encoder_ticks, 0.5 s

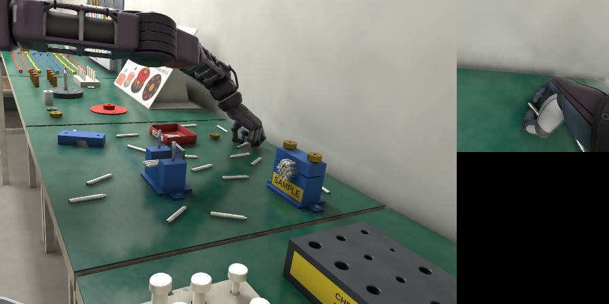R joints 91 37 -116 57 65 -66 100, 643 -362 -3, 8 4 -100, 40 -92 0, 9, tips 14 24 90, 15 55 91, 6 36 62, -9 34 55, -18 32 50. Torso joints 553. Base. Camera -172 -927 312, 75 58 -32, 63 -77 11
3088,2469,728,2693,2790,1297,3190,9,14,24,90,15,55,91,6,36,62,-9,34,55,-18,32,50,553,0,0,2048

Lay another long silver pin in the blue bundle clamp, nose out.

3088,2470,728,2693,2790,1297,3190,1,14,28,90,15,47,91,6,36,62,-9,34,55,-18,32,50,553,0,0,2048
